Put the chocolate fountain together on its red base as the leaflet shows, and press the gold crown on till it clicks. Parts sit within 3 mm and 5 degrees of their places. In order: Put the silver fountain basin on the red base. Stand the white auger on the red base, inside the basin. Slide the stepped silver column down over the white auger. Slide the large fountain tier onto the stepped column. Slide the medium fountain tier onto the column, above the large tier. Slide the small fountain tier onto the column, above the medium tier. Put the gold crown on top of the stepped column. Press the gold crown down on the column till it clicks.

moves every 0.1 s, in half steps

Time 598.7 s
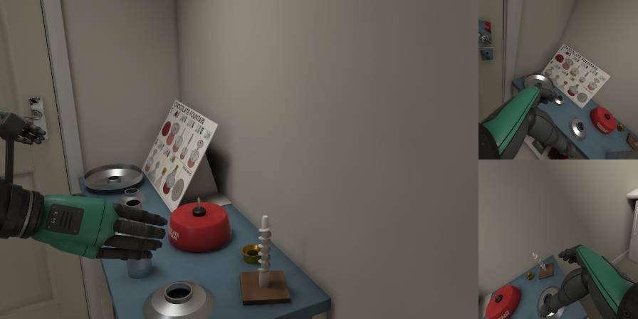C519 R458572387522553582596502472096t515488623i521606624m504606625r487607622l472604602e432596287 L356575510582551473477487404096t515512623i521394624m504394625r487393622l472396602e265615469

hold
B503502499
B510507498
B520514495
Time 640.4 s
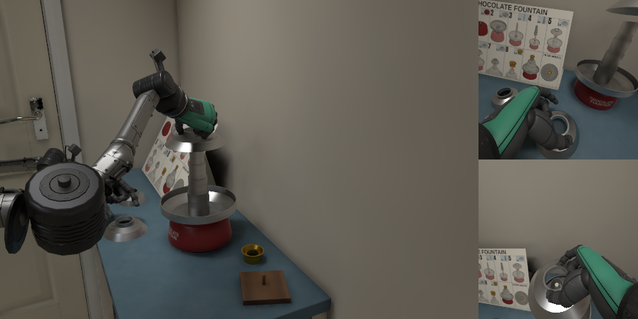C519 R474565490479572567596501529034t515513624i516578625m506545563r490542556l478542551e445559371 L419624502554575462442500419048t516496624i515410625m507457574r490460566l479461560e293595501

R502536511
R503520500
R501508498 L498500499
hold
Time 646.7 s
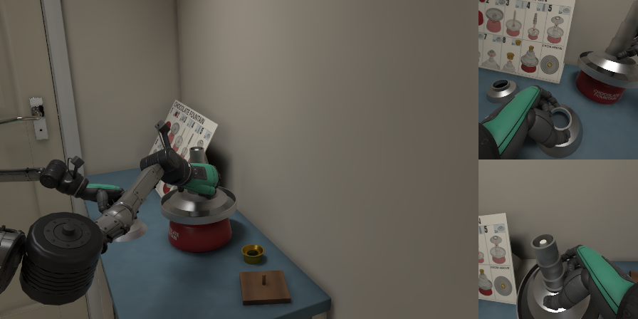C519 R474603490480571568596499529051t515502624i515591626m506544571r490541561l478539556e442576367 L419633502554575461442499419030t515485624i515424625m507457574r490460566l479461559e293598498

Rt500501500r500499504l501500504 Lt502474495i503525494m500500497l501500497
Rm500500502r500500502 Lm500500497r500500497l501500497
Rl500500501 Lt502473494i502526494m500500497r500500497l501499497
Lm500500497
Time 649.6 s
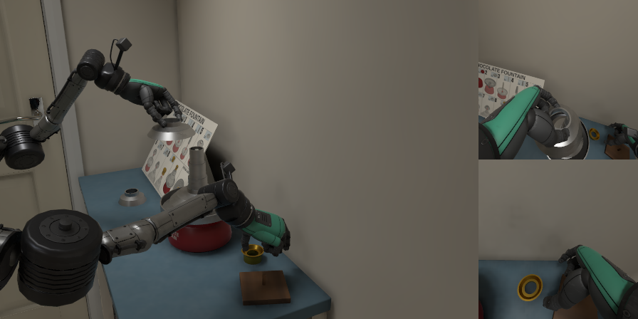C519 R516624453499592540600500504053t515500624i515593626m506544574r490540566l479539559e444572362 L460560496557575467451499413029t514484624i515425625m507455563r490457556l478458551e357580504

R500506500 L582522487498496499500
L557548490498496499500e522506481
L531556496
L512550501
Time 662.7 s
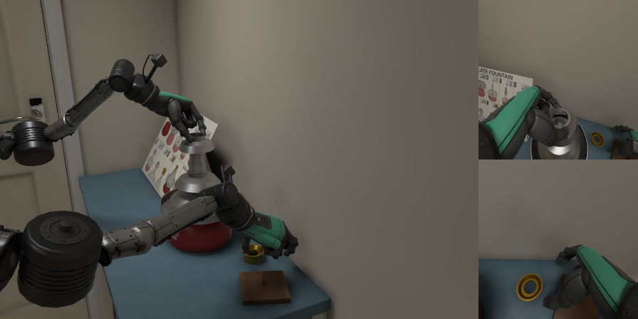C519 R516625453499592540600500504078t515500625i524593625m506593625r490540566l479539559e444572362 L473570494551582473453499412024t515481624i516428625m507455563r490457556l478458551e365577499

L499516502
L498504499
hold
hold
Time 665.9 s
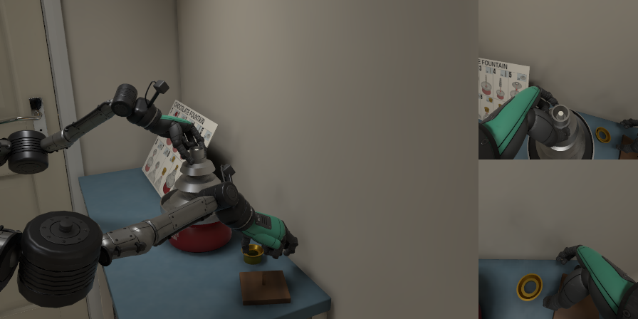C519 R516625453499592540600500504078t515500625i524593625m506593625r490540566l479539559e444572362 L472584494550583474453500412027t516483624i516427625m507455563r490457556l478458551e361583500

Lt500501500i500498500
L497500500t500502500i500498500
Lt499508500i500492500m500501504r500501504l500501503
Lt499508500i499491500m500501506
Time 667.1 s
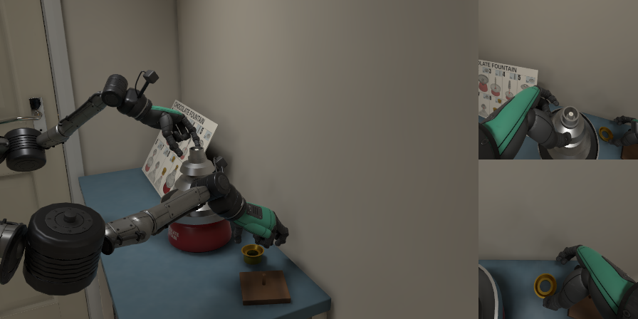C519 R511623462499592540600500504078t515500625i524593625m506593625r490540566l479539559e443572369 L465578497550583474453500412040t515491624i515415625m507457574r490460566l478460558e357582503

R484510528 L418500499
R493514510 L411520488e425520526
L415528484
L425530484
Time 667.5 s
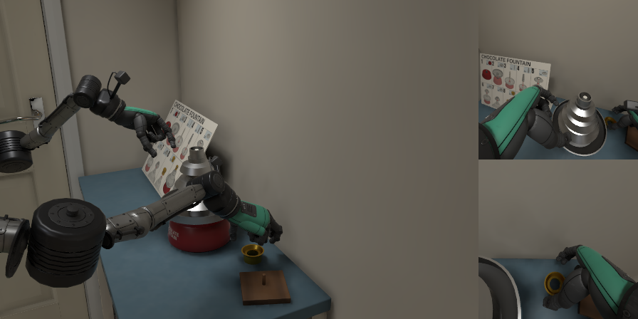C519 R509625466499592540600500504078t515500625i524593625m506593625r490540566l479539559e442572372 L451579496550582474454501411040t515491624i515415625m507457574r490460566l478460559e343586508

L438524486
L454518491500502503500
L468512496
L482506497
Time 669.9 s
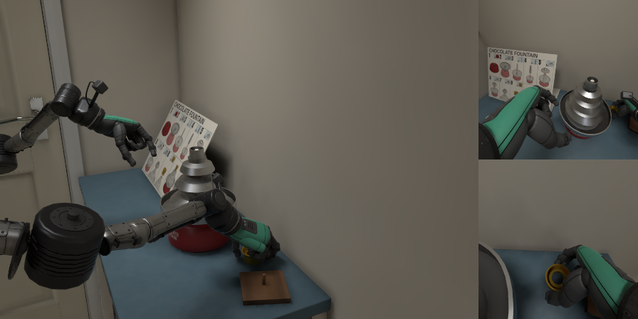C519 R509636466498592538600501504054t515511625i523579625m506580625r490540566l479539559e439576375 L438584494549583474453500412040t515491624i515415625m507457574r490460566l478460559e333588510

R500502500t500504500i500495500m500495500
R500502500t500504500i500495500m500495500
Rt500504500i500495500m500495500
Rt500505500i500495500m500495500
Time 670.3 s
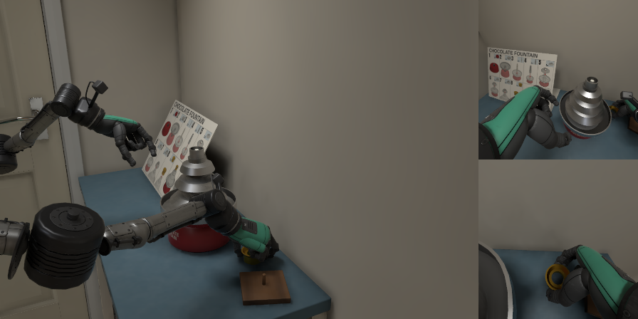C519 R509636466498592538600500504043t515515625i523573625m506575625r490540566l479539559e439576375 L438584494549583474453500412040t515491624i515415625m507457574r490460566l478460559e333588510

Rt500505500i500495500m500495500
Rt500501500i500499500m500499500
Rt500510499i500496499m500495499r500500499l500500499
Rt501521496i499491498m499491497r500500497l501500497
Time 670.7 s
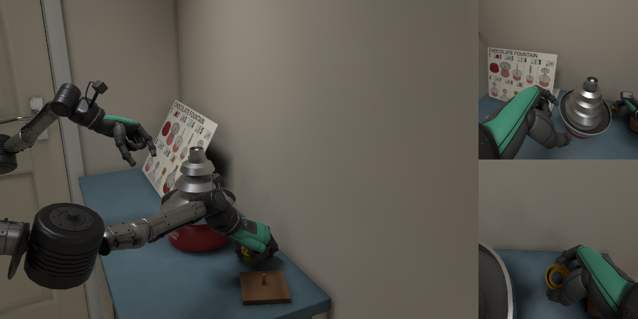C519 R509636465498592538600500504041t515516625i524571626m507573626r490540566l479539559e439576375 L438584494549583474453500412040t515491624i515415625m507457574r490460566l478460559e333588510

Rt502527494i499487497m499488496
R500490500499500502500m499487496r500500497l501501497
R500468500t502525494i498486497m499485496r500500497
R499436502500498500500t502522495i498487497m500487496l500500498
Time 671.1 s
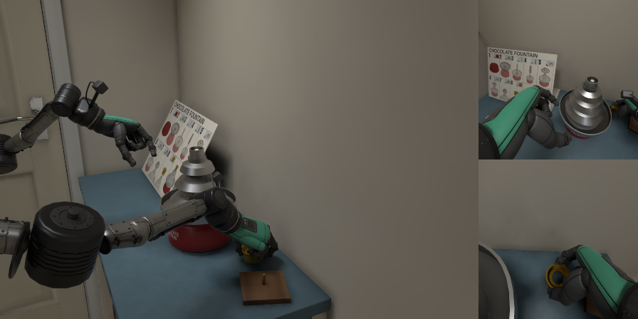C519 R509634466498593538600501504037t515519624i524570625m506573625r491540561l479540555e440575375 L438584494549583474453500412040t515491624i515415625m507457574r490460566l478460559e333588510

R496408502500494500500t502518497i499490498m500490497r500500497l500500498
R494390505500492500500l500500498 L498498499
R488384509500490500500t501519496m499489497r499501497l500501498e515462486
R482384514500490500500t501518496m499490497l500501498
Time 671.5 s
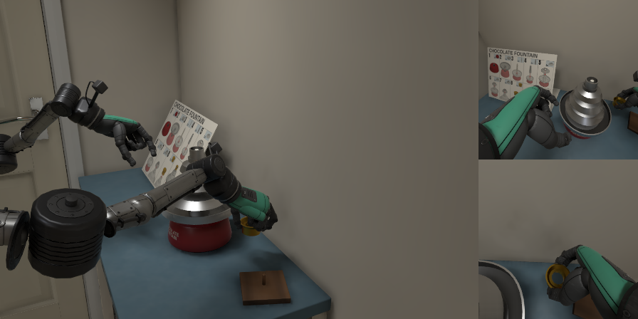C519 R508614467496593538600501508038t515519624i524570625m506572625r490541558l479540553e443568371 L438584494549583474453500412040t515491624i515415625m507457574r490460566l478460559e333588510

R478386516500490500500
R473386522500490500500m500490497r500501499l500501499
R465392526500488500500
R456396535500488500500r500501499l500501499
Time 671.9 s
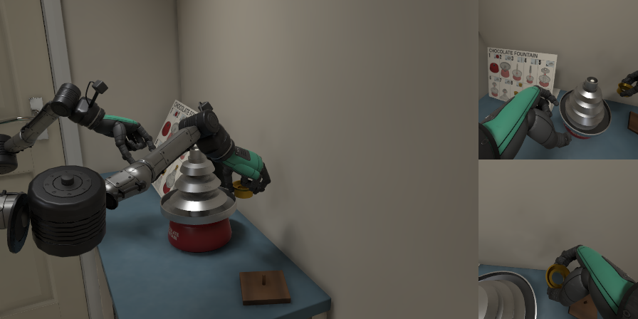C519 R502592471494593537599501515037t515519624i524570625m506572625r490542557l478541551e445559372 L438584494549583474453500412040t515491624i515415625m507457574r490460566l478460559e333588510

R448402539500488500500r500501499
R442410544500490500500
R436418549500490500500
R429430554500490500500
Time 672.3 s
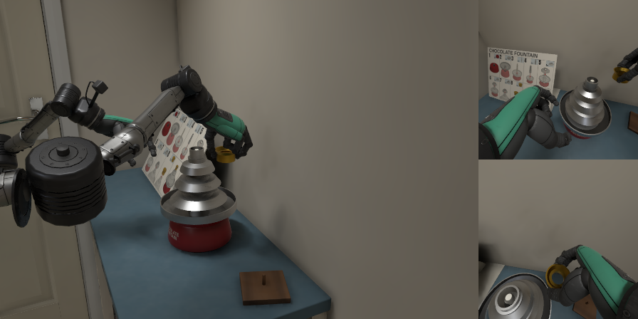C519 R491573479491593537597500523037t515519624i524570625m506572625r490542556l478542551e443550378 L438584494549583474453500412040t515491624i515415625m507457574r490460566l478460559e333588510

R424444558500490500500
R425466556500492500500
R436490549500494500500
R455512534
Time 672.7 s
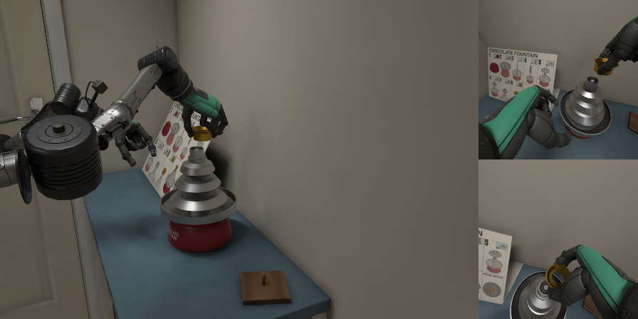C519 R477566491489593536596500528037t515519624i524570625m507572625r490542556l478542551e439546386 L438584494549583474453500412040t515491624i515415625m507457574r490460566l478460559e333588510

R478524516
R494524505
R501514498
R501506498
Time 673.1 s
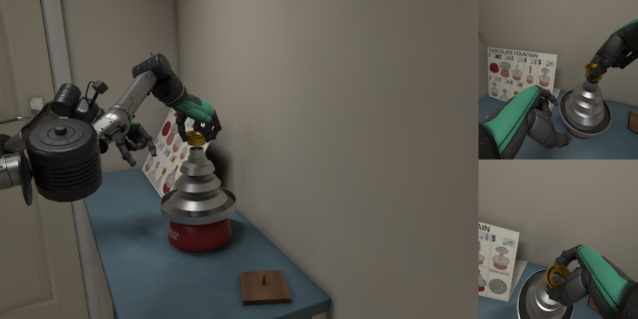C519 R474570493489593536596500529037t515519624i524570625m507572625r490542556l478542551e439548387 L438584494549583474453500412040t515491624i515415625m507457574r490460566l478460559e333588510

hold
hold
hold
R498500499
R498506499500500497500
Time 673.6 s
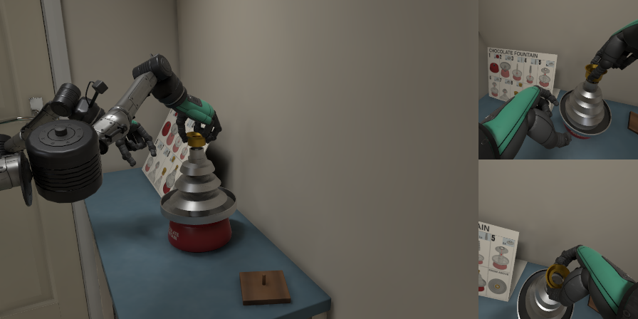C519 R474570493489593536596500529037t515519624i524570625m507572625r490542556l478542551e439548387 L438584494549583474453500412040t515491624i515415625m507457574r490460566l478460559e333588510

R497510498
R498510499
R498508499
R500510500
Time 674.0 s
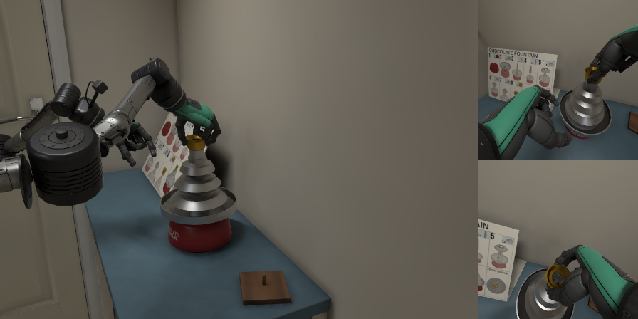C519 R474572493490593536596499529037t515519624i524570625m507572625r490542556l478542551e440549386 L438584494549583474453500412040t515491624i515415625m507457574r490460566l478460559e333588510

R500510500
R500508500e500512500
R498508499
R498510499
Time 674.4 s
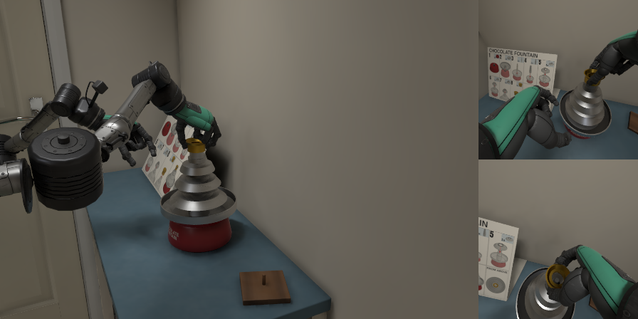C519 R474574493490593536596499529037t515519624i524570625m507572625r490542556l478542551e440551386 L438584494549583474453500412040t515491624i515415625m507457574r490460566l478460559e333588510

hold
R500504500
hold
hold
R500500500t502515498i498492498m500492498
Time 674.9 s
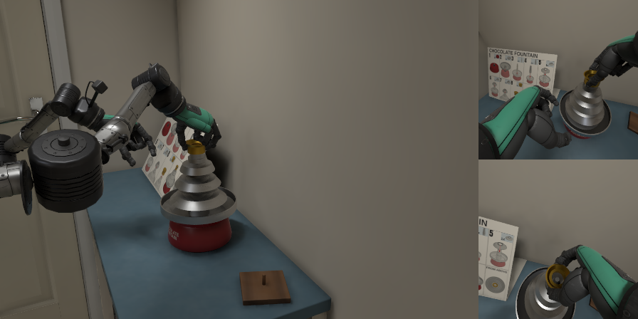C519 R474575492490593536596499529037t515519624i524569625m507572625r490542556l478542551e440551386 L438584494549583474453500412040t515491624i515415625m507457574r490460566l478460559e333588510

Rt501505499i499497499m500497499
Rt500499500i500501500m500501500
hold
Rt500499500i500502500m500502500
R498498499t500498500i500502500m500502500
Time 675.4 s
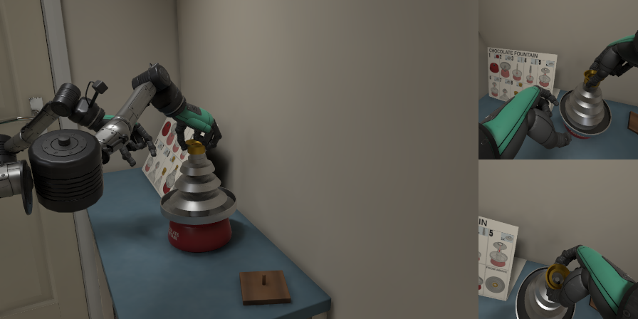C519 R474575492490593536596499529042t516516624i524572625m507575625r490542556l478542551e440551386 L438584494549583474453500412040t515491624i515415625m507457574r490460566l478460559e333588510

Rt500495500i500507500m500506500r500499502l500499501
R500496500498500499500t499490500i500514500m500511500r500497503
R500492500r500499506l501498505
R498486499495500496500t500496500r500499504l501499503
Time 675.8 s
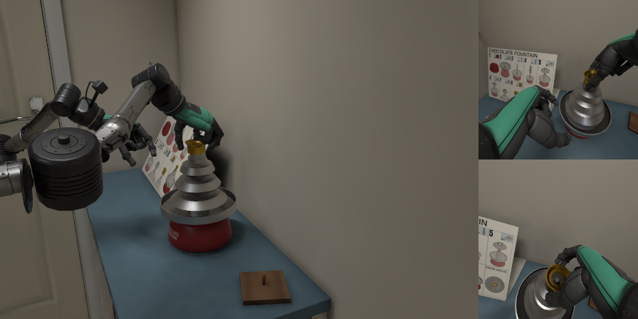C519 R474574492490593535596499529063t515507624i524585625m507585625r490540561l478540554e440551386 L438584494549583474453500412040t515491624i515415625m507457574r490460566l478460559e333588510

R498478499492500497500r500500503l501499506
R498472499488500496500r500500502
R497468500485500496500r500500502l500499504
R498472499481500496500t500504500i500497500m500497500r500500503
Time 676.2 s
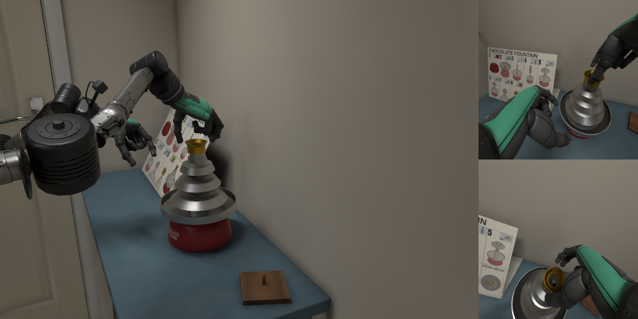C519 R474570492493596528596499529064t515507624i524586625m507586625r490540563l479539559e437546389 L438584494549583474453500412040t515491624i515415625m507457574r490460566l478460559e333588510

R497478500481500496500t500510500i500491500m500492500r500500503
R499484502482500494500t500513500i500488500m500488500
R499490502484500495500t500512500i500488500m500488500
R499494502485500496500t500510500i500488500m500488500
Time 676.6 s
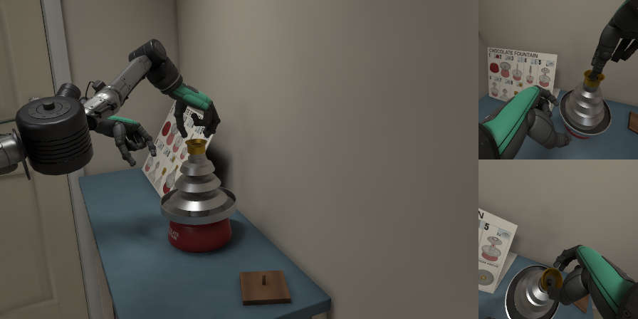C519 R473567492496599515596500529036t515521624i524572625m507572625r490540566l479539560e433541396 L438584494549583474453500412040t515491624i515415625m507457574r490460566l478460559e333588510

R499498502490500497500t500509500i500488500m500488500e482482517
R499500502494500498500t500509500i500488500m500488500
R500502500497500498500t500510500i500494500m500494500
R500504500t500509500i500495500m500495500e498492499
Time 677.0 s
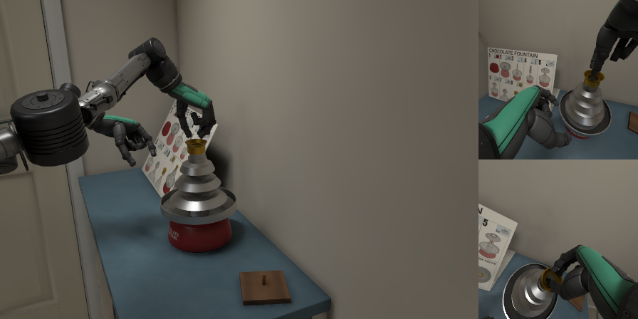C519 R473567492497599510596500529012t515533624i524560626m507560626r490540566l479539560e430539399 L438584494549583474453500412040t515491624i515415625m507457574r490460566l478460559e333588510

R501504498t500504499i499496499m499496499r500500499l500500499e501490498
R501502498t499500500i500498500m500498500r499500500l501500500e501490498
R498504499t500502499i500498499m500498499r499500500e501492498
R498506499t501512496i499494498m500495497r500500498l500501499e502494497
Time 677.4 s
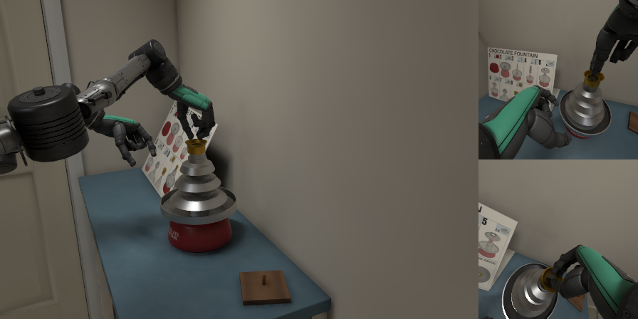C519 R473568492497599510596500529007t515535624i524557625m507557625r490540566l479539560e430537398 L438584494549583474453500412040t515491624i515415625m507457574r490460566l478460559e333588510

R500504500t500501500i500499500m500499500r501500500l500501500e501494498
R500504500t500506498i499497499m499497499r500500499l500500499e500492500
R500504500t501513495i499493497m499494497r500500497l500500497e500496500
R498504499t500496502i500503501m500503501r500500501l500500501
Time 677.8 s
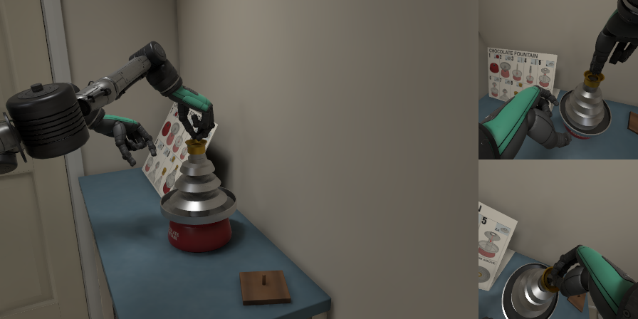C519 R473569492497599510596500529000t515544621i523552624m506552623r490540563l478539557e430536397 L438584494549583474453500412040t515491624i515415625m507457574r490460566l478460559e333588510

hold
R500502500r500500502l500500502
Rr500500501
hold
hold
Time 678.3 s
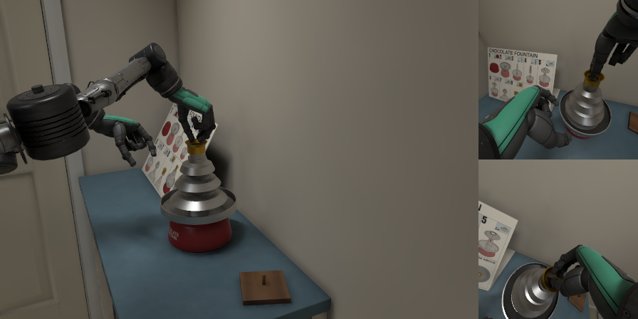C519 R473569492497599510596500529005t515537625i523557625m506557625r490540566l478539560e430536397 L438584494549583474453500412040t515491624i515415625m507457574r490460566l478460559e333588510

R498504499l501500500
R500508497
R501510498
R501510498
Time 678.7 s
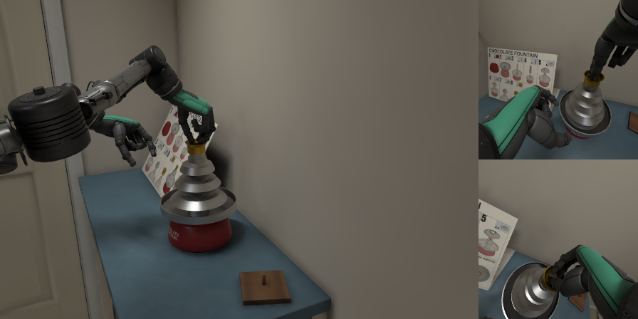C519 R473571492497599510596500529005t515537625i523557625m506557625r490540566l479539560e431537397 L438584494549583474453500412040t515491624i515415625m507457574r490460566l478460559e333588510

R500512500
R498512499
R500518500
R501522498
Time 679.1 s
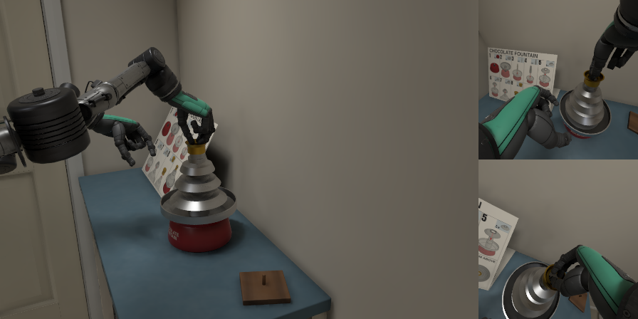C519 R473571491498599511596499529004t516538624i523557625m506557625r490540566l479539560e431537396 L437583494549583474453501412040t515491624i515415625m507457574r490460566l478460559e333588510

R503528500t499499500
R503532500m500500501
R503538502t499498501
R503542502t498498501
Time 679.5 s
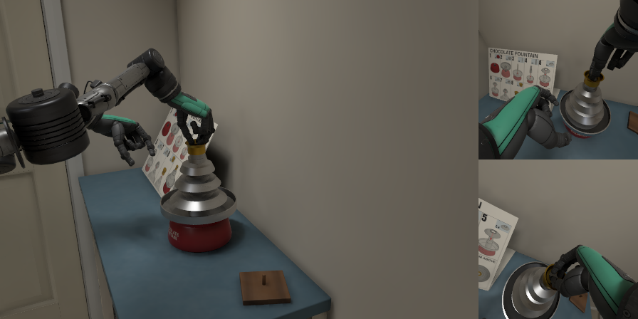C519 R473572491498599512596498529003t516539624i523557625m506557625r490540566l479539560e432537396 L437583493549583474453501412040t515491624i515415625m507457574r490460566l478460559e333588510

R503542502t498497501
hold
Rt497494502
hold
Rt497493502 L506502505
R506530502t497492502
R506510502t496492502
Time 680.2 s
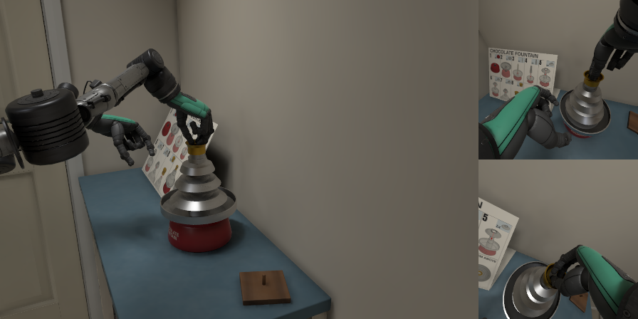C519 R472572491498599512596499529002t516540623i523557625m506557625r490540566l479539560e432538396 L437583493549583474453501412040t515491624i515415625m507457574r490460566l478460559e333588510

R503486500499500502500t496484502i500506500m500507501
R499460492503500502500t496477502i500512500m500515501
R483446472512500504500t499476500i500516500m500520500
R464452445521500506500t501483499m500512499
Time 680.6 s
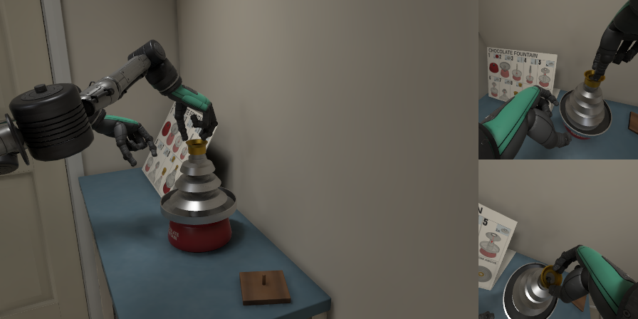C519 R472566490496599514596500529036t513518625i523568625m506570626r490540566l479539560e434535393 L438584494549583474453500412040t515491624i515415625m507457574r490460566l478460559e333588510

R450466423528500509500t502498499m500504499
R446480412532500511500t502505500
R445488414532500511500t501506500
R449494424527500510500t501504500
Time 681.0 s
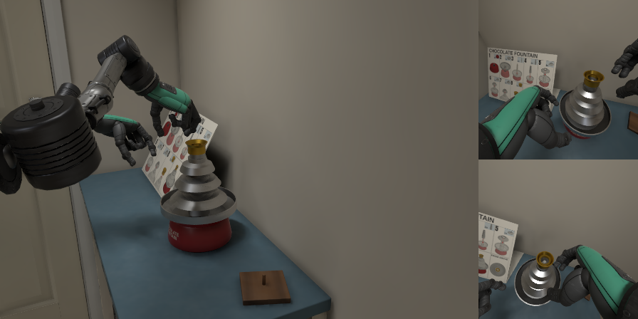C519 R463561477491594532596499529043t515516625i523574625m506575625r490540566l479539560e445536367 L438584494549583474453500412040t515491624i515415625m507457574r490460566l478460559e333588510

R457494438521500508500
R468494456514500508500t500501500
R479496472508498506500
R490500487
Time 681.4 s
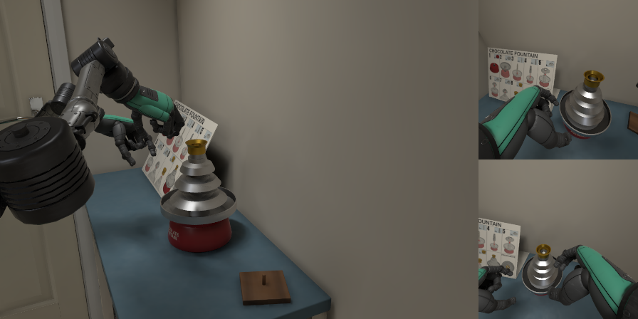C519 R455559466487589545596499528041t515519625i523574625m506575625r490540566l479539560e447539354 L438584494549583474453500412040t515491624i515415625m507457574r490460566l478460559e333588510

R496500495
R500498500500500500500
hold
hold
